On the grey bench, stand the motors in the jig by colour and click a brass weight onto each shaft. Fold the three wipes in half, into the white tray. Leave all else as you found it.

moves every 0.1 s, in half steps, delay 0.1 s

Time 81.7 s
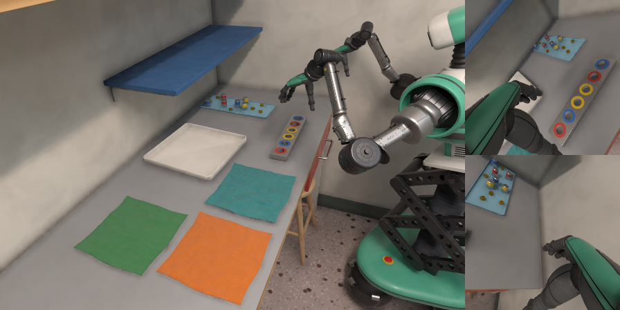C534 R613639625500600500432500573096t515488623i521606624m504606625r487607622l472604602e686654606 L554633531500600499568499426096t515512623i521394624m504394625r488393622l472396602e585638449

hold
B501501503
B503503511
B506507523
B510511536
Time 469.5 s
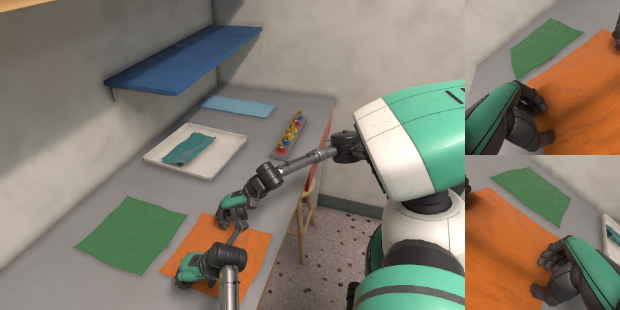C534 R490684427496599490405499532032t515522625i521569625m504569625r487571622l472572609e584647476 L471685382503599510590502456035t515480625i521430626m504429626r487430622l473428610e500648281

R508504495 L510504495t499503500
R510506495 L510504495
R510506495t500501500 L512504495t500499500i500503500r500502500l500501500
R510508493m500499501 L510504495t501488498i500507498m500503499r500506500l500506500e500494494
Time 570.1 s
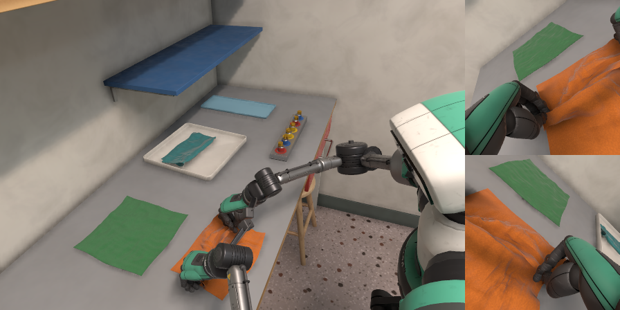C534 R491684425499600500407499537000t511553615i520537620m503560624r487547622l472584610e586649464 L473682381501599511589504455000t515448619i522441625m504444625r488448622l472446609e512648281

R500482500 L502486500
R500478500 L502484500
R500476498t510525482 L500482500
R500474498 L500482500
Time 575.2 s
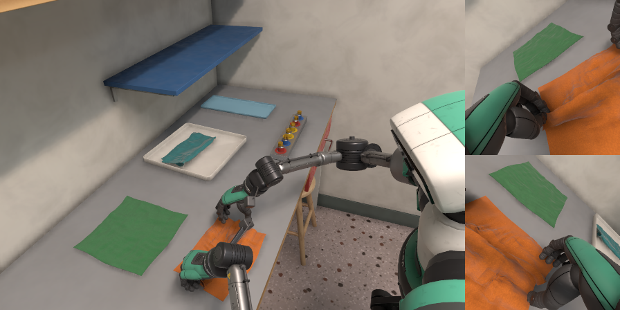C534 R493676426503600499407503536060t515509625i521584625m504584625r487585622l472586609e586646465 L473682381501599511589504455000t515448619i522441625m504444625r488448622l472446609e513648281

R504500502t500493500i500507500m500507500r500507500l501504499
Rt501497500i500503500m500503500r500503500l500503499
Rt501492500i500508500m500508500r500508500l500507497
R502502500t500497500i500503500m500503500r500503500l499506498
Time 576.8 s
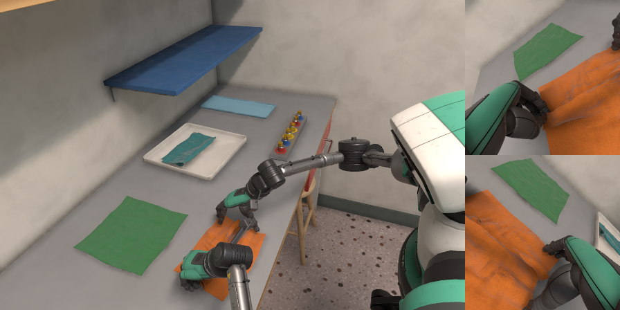C534 R495680426503600499406504535096t515488623i521604625m504606625r487606622l473603603e588648465 L473682381501599511589504455000t515448619i522441625m504444625r488448622l472446609e513648281

R508516497
R506514498
R502512500
R496506502e498496500
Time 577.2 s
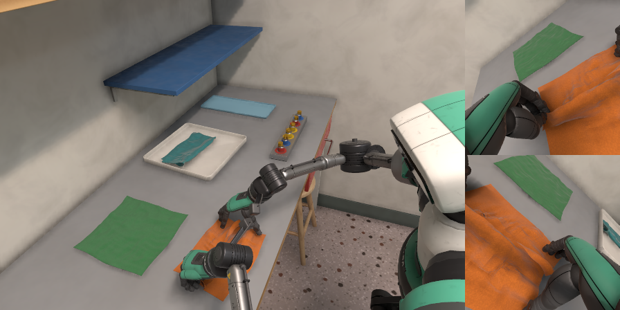C534 R496683425503600498406504535096t515488623i521604625m504606625r487606622l473603603e589649465 L473682381501599511589505455000t515448619i522441625m504444625r488448622l472446609e513648281

R490506505e494494500
R486506507 Le498494498
R484506507500500498500
R486506507m501507500
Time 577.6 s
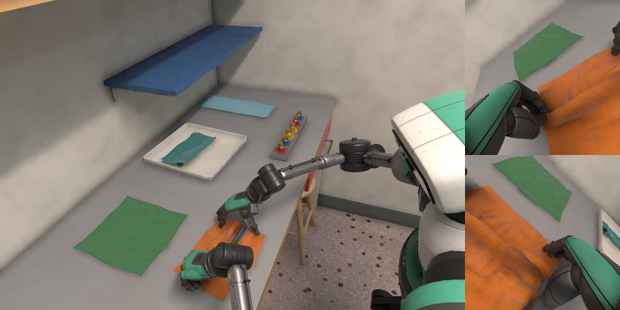C534 R494683426503600499406503535096t515488623i521604625m504600626r487606622l473603603e588648465 L473681381500599511589505455000t515448619i522441625m504444625r488448622l472446609e512647281

R486506507m500509499
R485506509m501511499
R485506509m500512499
R485506509m500512499
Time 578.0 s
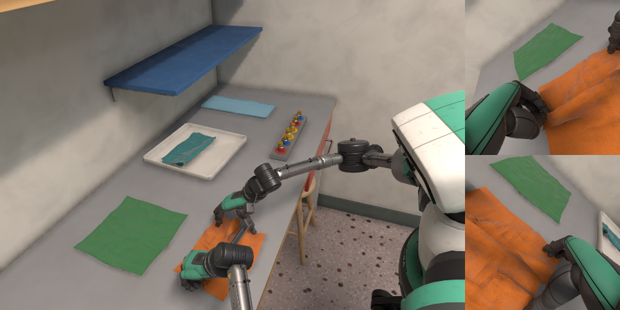C534 R492683427503600499406503535096t515488623i521604625m504602626r487606622l473603603e587648464 L473681381500599511589505455000t515448619i522441625m504444625r488448622l472446609e512648281

R484506507m500512498
R484506507m500512498
R484504507
R485504509
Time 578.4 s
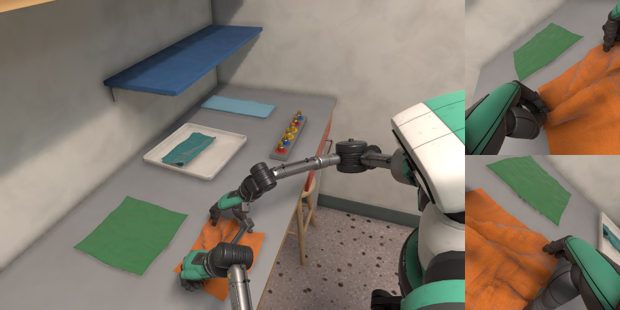C534 R489683428503600499406503535096t515488623i521604625m504610625r487606622l472603603e585648463 L473682381501599511589505455000t515448619i522441625m504444625r488448622l472446609e512648281

R485504509
R487504509m500503499
R486504507m499502500
R486504507m499502500
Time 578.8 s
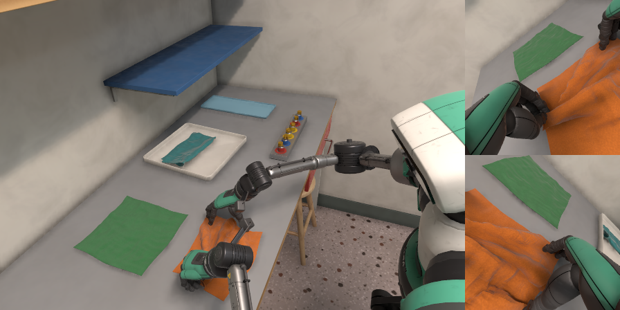C534 R486683430503600499406504535096t515488623i521604625m505609625r487606622l472603603e583647462 L473681381500599511589505455000t515448619i522441625m504444625r488448622l472446609e512648281

R484504507m499502500
R485504509
R485504509
R487504509
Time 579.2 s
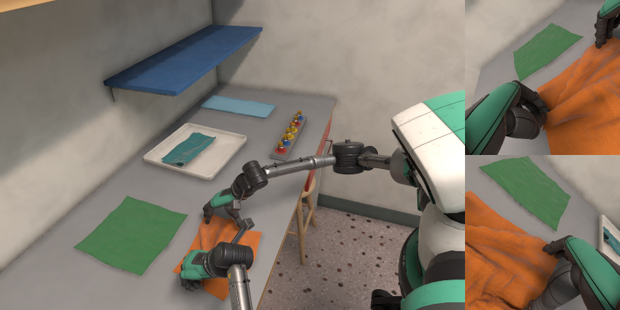C534 R484683430503600499406504535096t515488623i521604625m504606625r487606622l472603603e582647461 L473681381500599511589505455000t515448619i522441625m504444625r488448622l472446609e512648281

R487504509
R487504509
R484504507
R484504507
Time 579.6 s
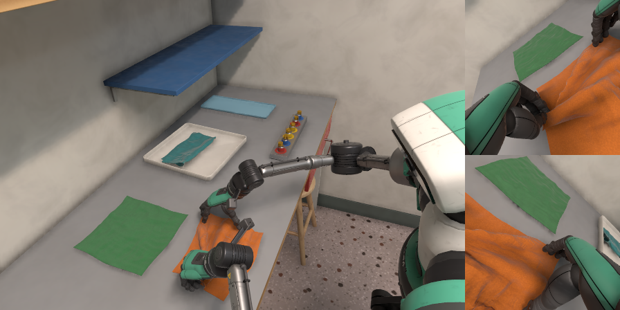C534 R481683432503600499406504535096t515488623i521604625m504606625r487606622l472603603e580647461 L473681381500599511589505455000t515448619i522441625m504444625r488448622l472446609e512648281

R485504509
R487504509
R487504509
R485504509
